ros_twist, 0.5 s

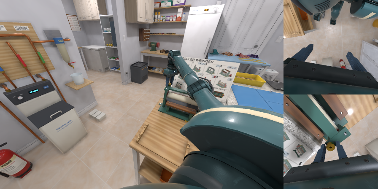R 470 -621 199, 0 -1 -100, 12 99 -1, 33. L 260 124 447, 0 0 -100, 0 100 0, 110. Base. Head -39 34. Camera 98 -55 542, 64 -51 -57, -62 -78 0

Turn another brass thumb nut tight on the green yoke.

right_twist: {linear: {x: 0.000, y: 0.000, z: 0.001}, angular: {x: 0.00, y: 0.00, z: 2.07}}
right_gripper: {position: 0.034}
left_twist: {linear: {x: 0.000, y: 0.000, z: 0.000}, angular: {x: 0.00, y: 0.00, z: 0.00}}
left_gripper: {position: 0.110}
cmd_vel: {linear: {x: 0.000, y: 0.000}, angular: {z: 0.000}}
head: {pan: 0.00, tilt: 0.00}
